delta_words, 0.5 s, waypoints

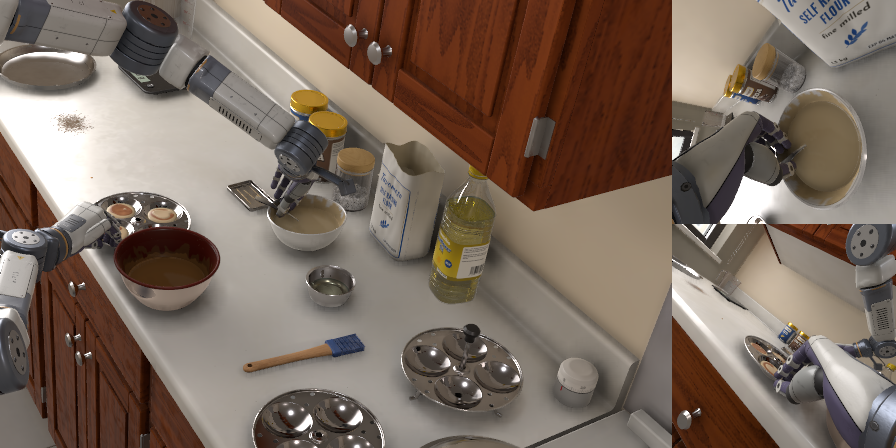R -294 1045 1465, 30 77 57, 36 -64 67, 0, tips 15 37 125, 20 51 126, 4 51 124, -13 49 122, -28 49 109. L 32 1011 1580, -33 94 10, -37 -3 -93, 19, tips 15 -29 125, 21 -64 126, 4 -63 125, -12 -65 122, -28 -66 109. Base. Camera 1073, 7 55 83, 99 -12 0

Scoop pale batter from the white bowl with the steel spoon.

R away 1 tipaway 0 open 1t500514495i500495498m500499500r500497499l500500500 L down 1 near 1 ccw 1 open 1t500500500i500500500m500498501r500501499l500500500 B500499500
